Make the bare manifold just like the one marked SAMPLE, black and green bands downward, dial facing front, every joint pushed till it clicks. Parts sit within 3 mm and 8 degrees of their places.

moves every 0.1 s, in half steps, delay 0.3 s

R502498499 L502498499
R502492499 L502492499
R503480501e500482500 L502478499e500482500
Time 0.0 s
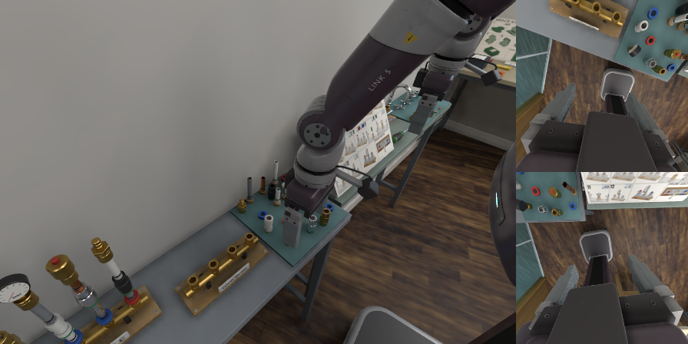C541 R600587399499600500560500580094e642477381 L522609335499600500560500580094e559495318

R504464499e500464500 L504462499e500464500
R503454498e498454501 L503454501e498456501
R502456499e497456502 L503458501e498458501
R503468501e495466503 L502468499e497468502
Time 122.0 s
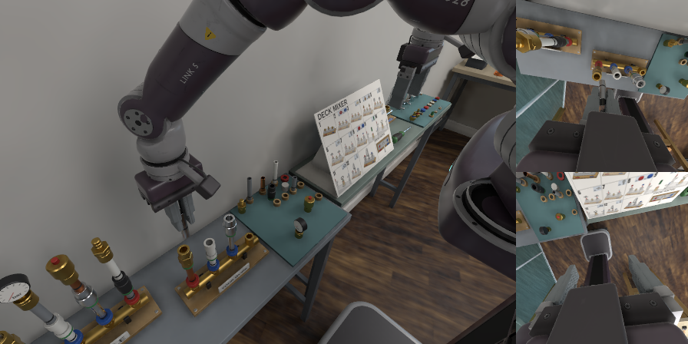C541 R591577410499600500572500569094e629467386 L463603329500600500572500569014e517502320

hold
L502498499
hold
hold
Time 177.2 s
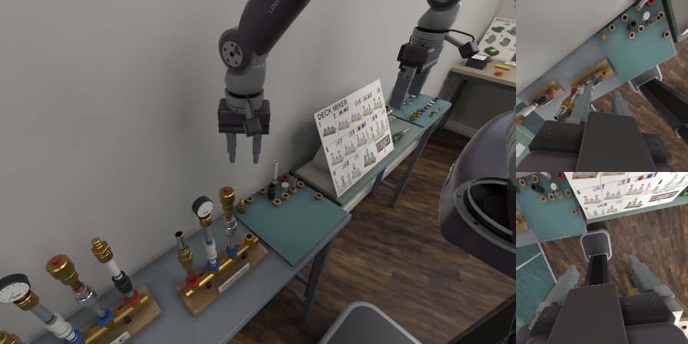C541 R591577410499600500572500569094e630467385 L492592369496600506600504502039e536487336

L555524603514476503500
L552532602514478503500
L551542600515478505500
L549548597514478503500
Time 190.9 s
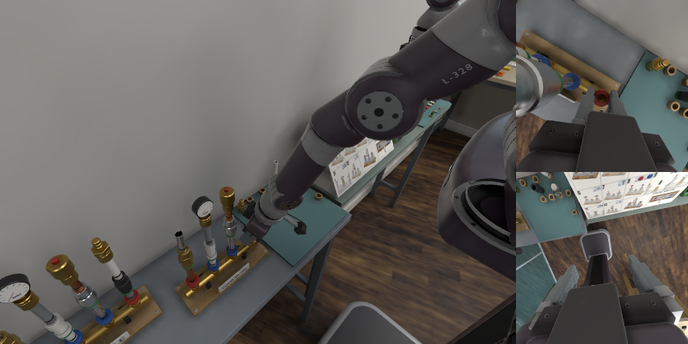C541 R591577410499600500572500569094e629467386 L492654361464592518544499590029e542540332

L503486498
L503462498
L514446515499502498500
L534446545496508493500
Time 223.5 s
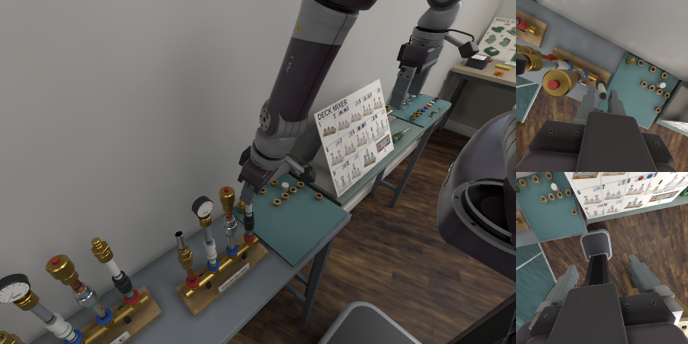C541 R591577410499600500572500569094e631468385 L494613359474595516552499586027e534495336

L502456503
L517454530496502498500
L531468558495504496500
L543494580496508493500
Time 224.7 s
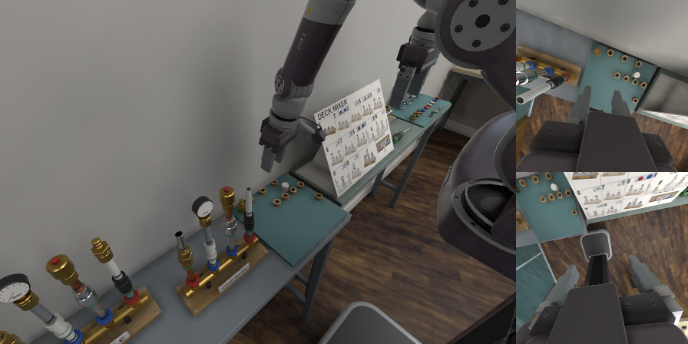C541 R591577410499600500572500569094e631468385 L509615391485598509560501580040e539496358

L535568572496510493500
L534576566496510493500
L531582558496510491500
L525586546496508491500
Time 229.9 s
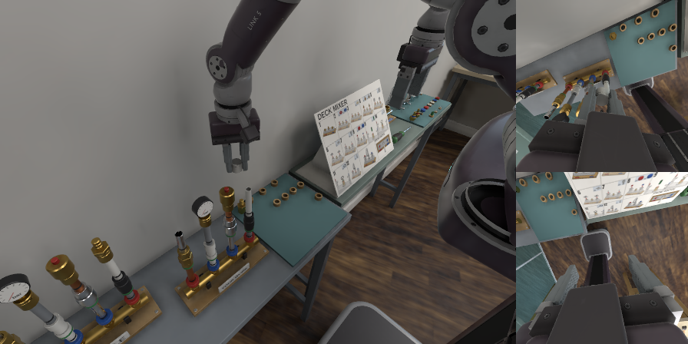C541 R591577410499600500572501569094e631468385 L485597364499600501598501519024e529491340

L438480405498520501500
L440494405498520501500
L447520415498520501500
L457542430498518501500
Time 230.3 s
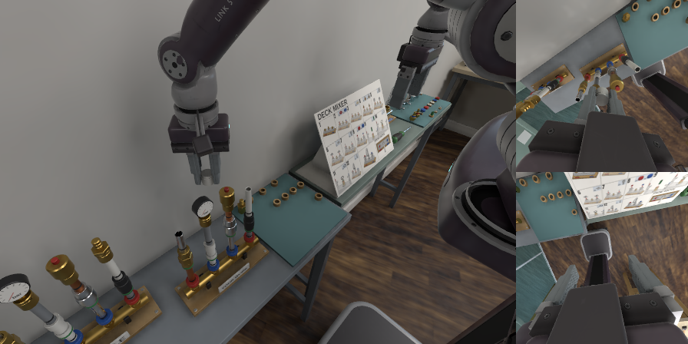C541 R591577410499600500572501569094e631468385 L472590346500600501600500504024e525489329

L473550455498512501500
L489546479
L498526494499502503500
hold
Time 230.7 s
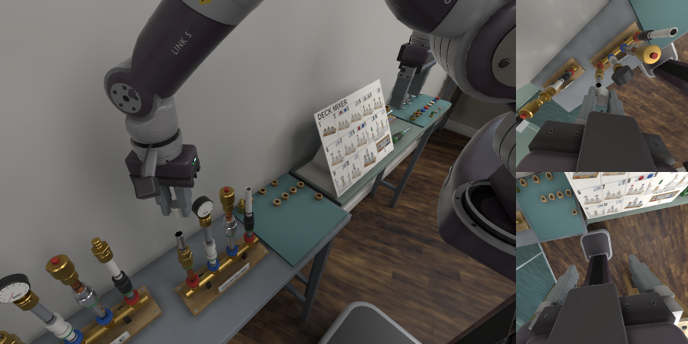C541 R591577410499600500572500569094e631468385 L462596329500600500600500491024e517495320

hold
L504498499
hold
hold
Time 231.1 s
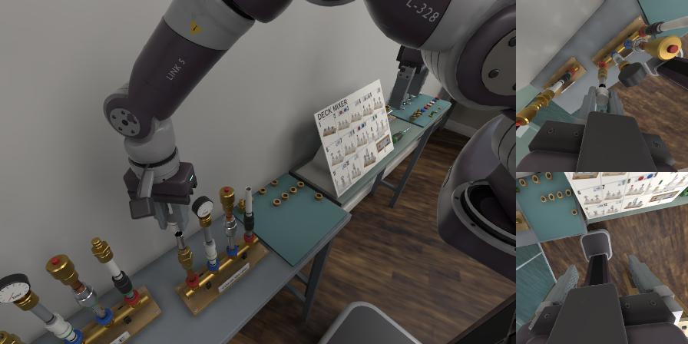C541 R591577410499600500572500569094e631468385 L461601328499600500599501490024e514499319

hold
hold
hold
L503508501
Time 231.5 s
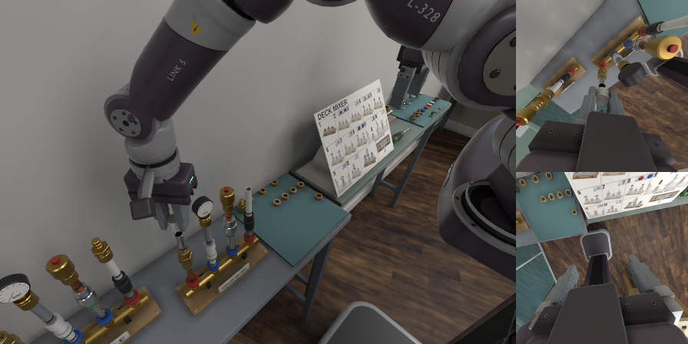C541 R591577410499600500572500569094e631468385 L461601328499600500599501490024e514499319

L503520501
L503524501
L503520501
L503514501
L503508501
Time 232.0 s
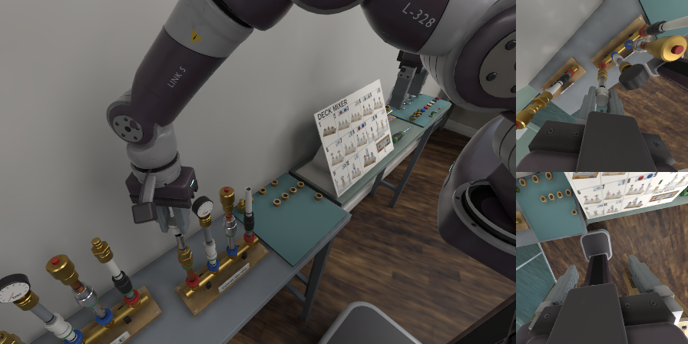C541 R591577410499600500572500569094e631468385 L461604328499600500599501490024e514501319

L504506499
L504506499
L504508499
L503510501498500501500
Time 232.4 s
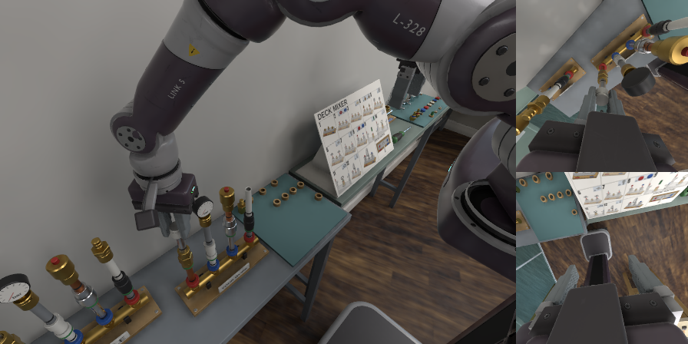C541 R591577410499600500572500569094e631468385 L461607328499600500599501490024e512503319

hold
hold
hold
hold
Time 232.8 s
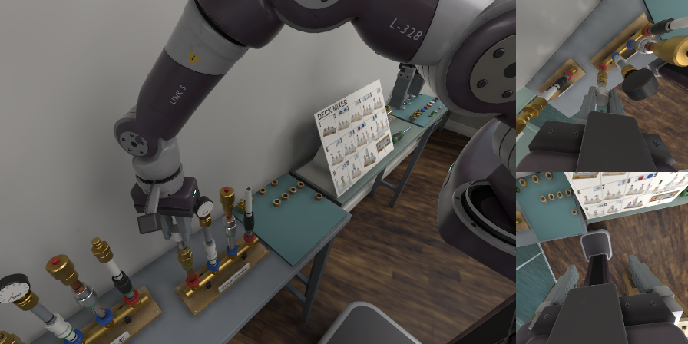C541 R591577410499600500572500569094e631468385 L461609328499600500599501490024e512504320

hold
L503510501
L503524501
L503528501
L504528499
L503530501
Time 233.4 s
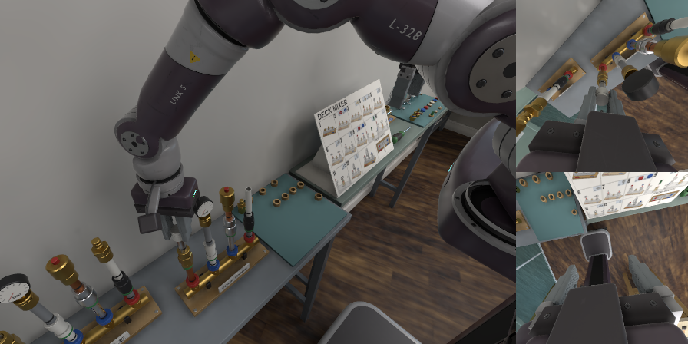C541 R591577410499600500572500569094e631468385 L461610328499600500599501490024e512505320

L502528499
hold
hold
L503510501
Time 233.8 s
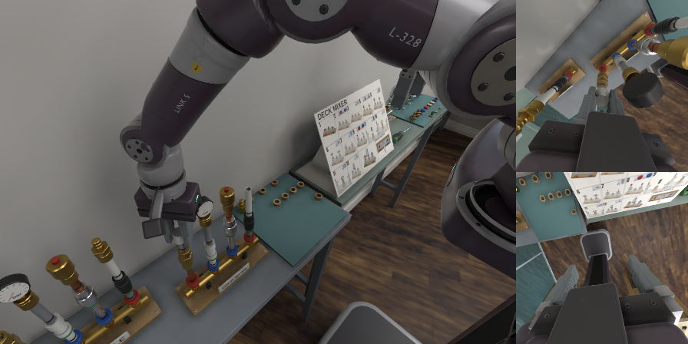C541 R592577410499600500572501569094e630468385 L461612328498600500599502490025e510507320

L503498501
L502494499
L502490499
hold
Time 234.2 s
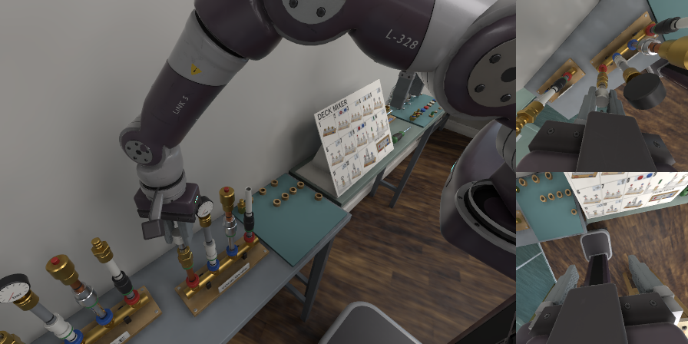C541 R592577410499600500572501569094e630468385 L461612328498600500599502490024e511507320

hold
L503490501500500500513
hold
hold
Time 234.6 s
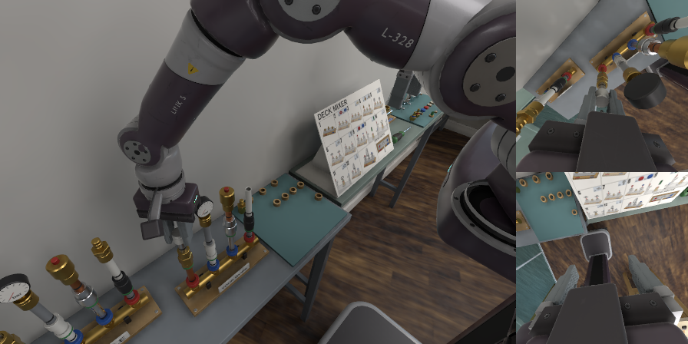C541 R591577410500600500572500569094e631468385 L461612328499600500599501490024e511506320

hold
L503496501
L502474499
L503448501
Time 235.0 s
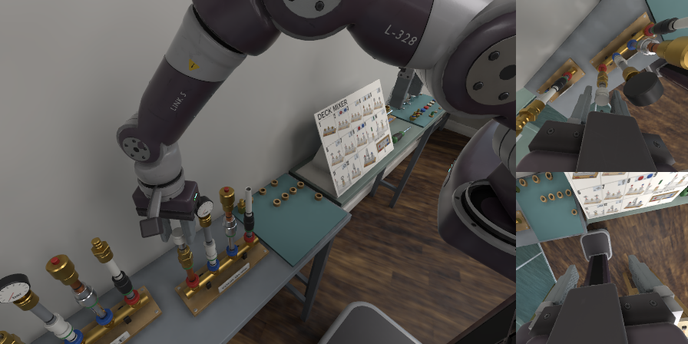C541 R591577410499600500572500569094e631468385 L461611328499600500599501490037e511506320

L506422501501496502500
L509404506501490502500
L511394517503484501500
L515398531504480499492
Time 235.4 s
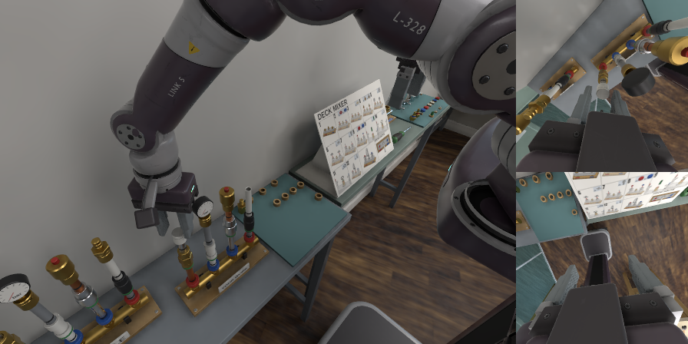C541 R591577410500600500572500569094e631468385 L461605328499600500599501490037e513503320

L525418553503478498500
L535446575502476499500
L540484591503476501500
L544520596504478499500
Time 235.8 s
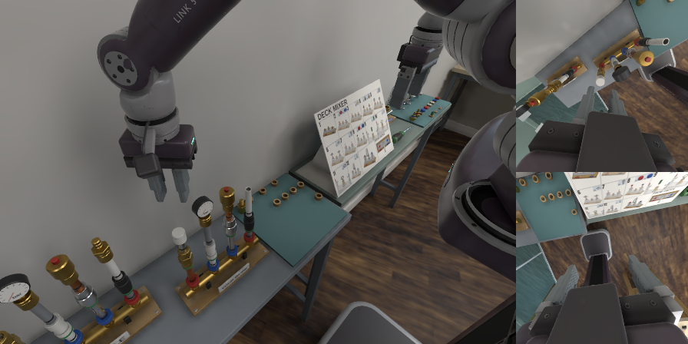C541 R591577410499600500572500569094e631468385 L463584333497600502600503502029e521491320

L543544591504478499500
L539558585504476499500
L537568579506476501500
L535576575506476501500
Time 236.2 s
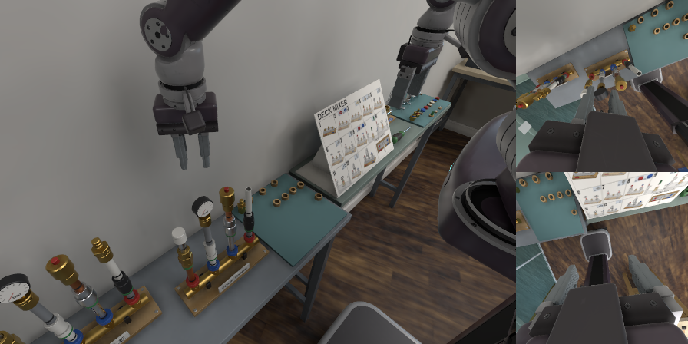C541 R591577410499600500572500569094e631468385 L470583351497600503598502518029e526487327

L533578572504476502500
L532582567504476502500
L530584564506478501500
L529588560506478501500
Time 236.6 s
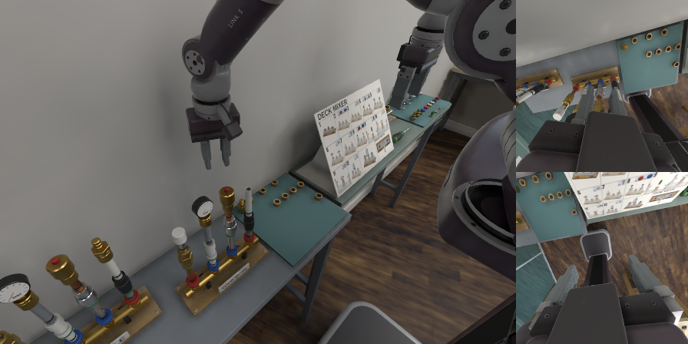C541 R591577410499600500572500569094e631468385 L477598368496600505594502535029e526493338

L526590557506476501500
L525594553506476501500
L523598547506478501500
L521598543504478502500
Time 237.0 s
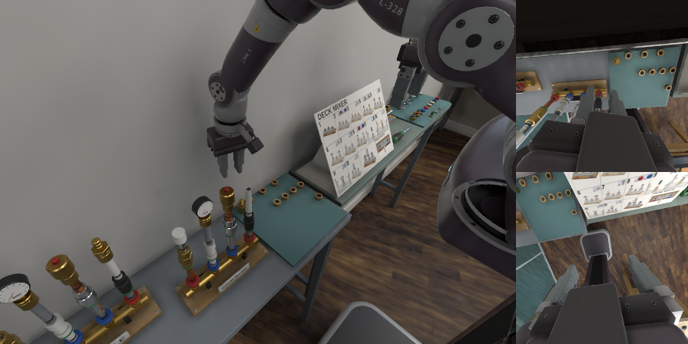C541 R591577410499600500572500569094e631468385 L482615381494600507587502550029e524505348

L516596535504478502500
L513590527505480504500
L510572515504486502500
L507552507
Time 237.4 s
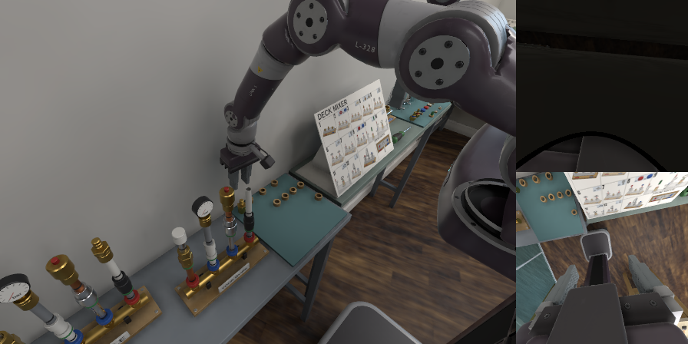C541 R591577410499600500572500569094e631468385 L486635391493599508577501563029e523521357

L503528501503498501500
hold
hold
hold
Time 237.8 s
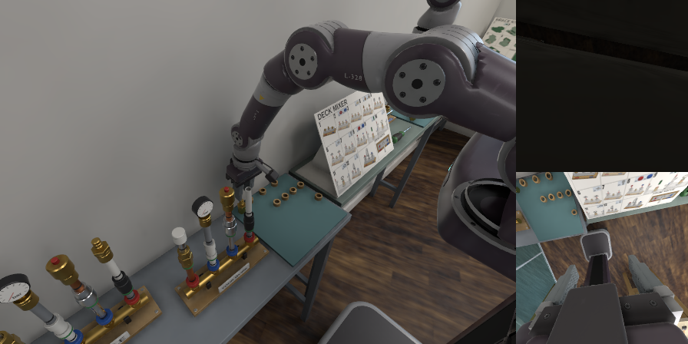C541 R591577410499600500572500569094e631468385 L487649394491599508572500570029e523535361

L502514499
L501528497
L502536496
L501534497
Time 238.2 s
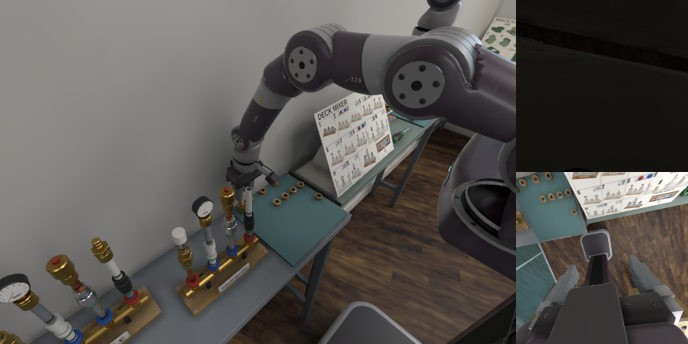C541 R591577410499600500572500569094e631468385 L487650394491599509572500570029e523536361

L502528499
L502518499
hold
L502500499
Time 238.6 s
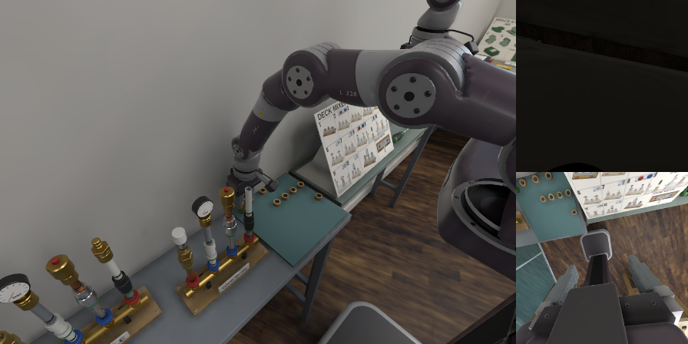C541 R591577410499600500572500569094e631468385 L487657394491599509572500570029e523543361

L502498499500500500471
hold
L502498499
hold
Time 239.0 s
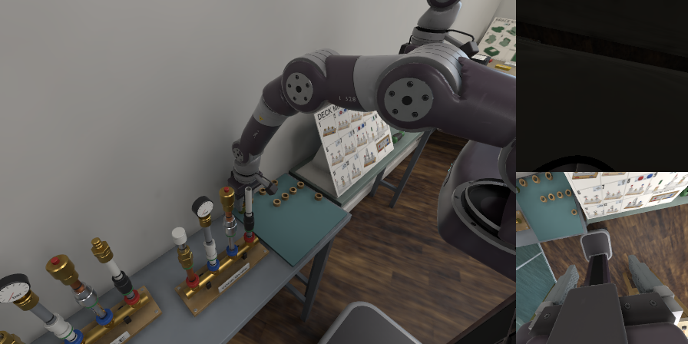C541 R591577410499600500572500569094e631468385 L487659394491599509572500570028e523546361

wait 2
L502470499
L502440496500498500500
L502410492500494500500
L506394484500490500500
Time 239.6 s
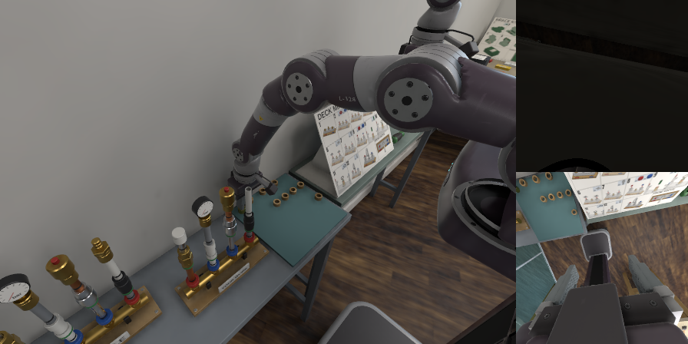C541 R591577410499600500572500569094e631468385 L487659394491599509572500570013e523546361

L508386476500488500500
L510386467499488498500
L509390458497488499500
L510392453497488499500
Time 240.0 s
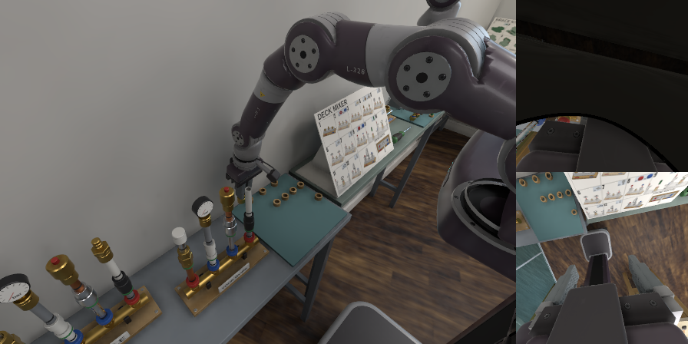C541 R591577410499600500572500569094e631468385 L487643392490599510569500572013e524529360

L513396446499488498500
L515400440499488498500
L516404432499488498500
L517408427499488498500
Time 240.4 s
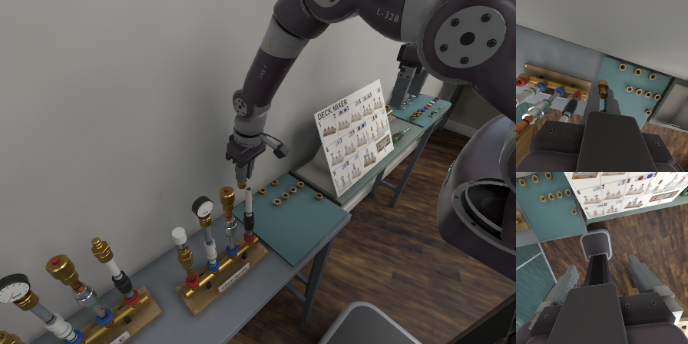C541 R591577410499600500572500569094e631468385 L489621385489599509563500578013e527507353

L518420426499488498500
L518438429497490499500
L513466444497494499500
L509492463
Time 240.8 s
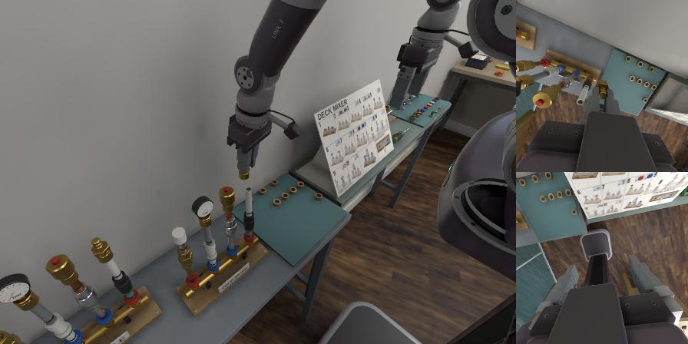C541 R591577410499600500572500569094e631468385 L492601371489599508556500583013e534489342

L505502482499498498500
hold
hold
hold
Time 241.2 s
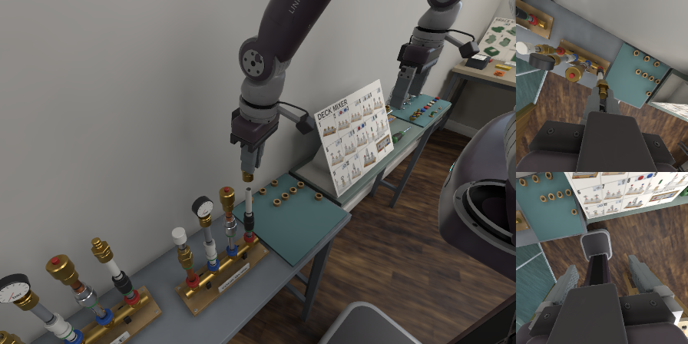C541 R591577410499600500572500569094e631468385 L495593360489599507552500585013e538482334

hold
L503498498
L503498498
hold
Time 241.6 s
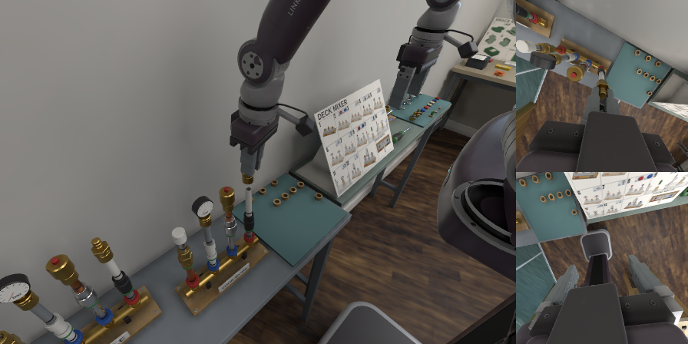C541 R591577410499600500572500569094e631468385 L495594359489599506551500586013e538482333

hold
hold
hold
hold
hold
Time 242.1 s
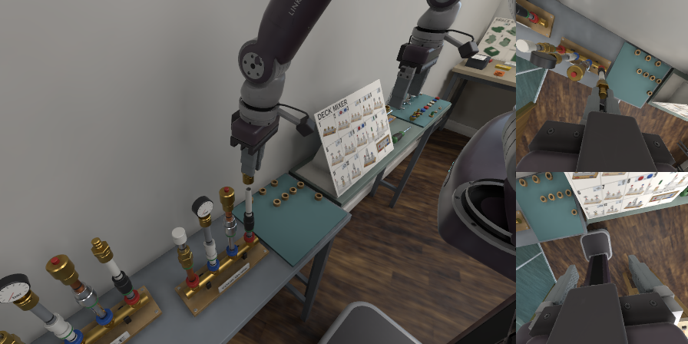C541 R591577410499600500572500569094e631468385 L495594359489599507551500586013e538482333

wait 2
L503510498
Re500502500 L503522498e483508511
L503524498
L502520499
L502514499
L503508501
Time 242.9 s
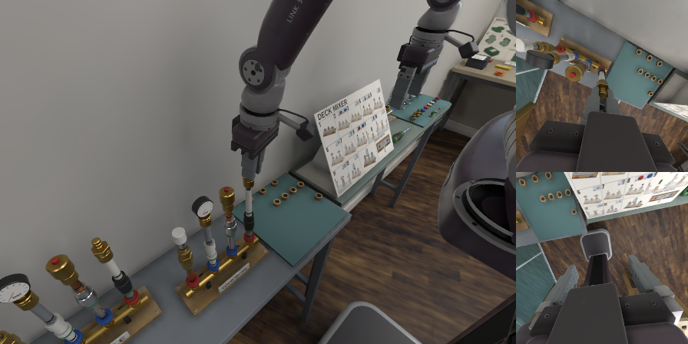C541 R591577410499600500572500569094e631469385 L495597359489599506551500586013e537483334

L504506499
L503508498
L502508499
L502506499
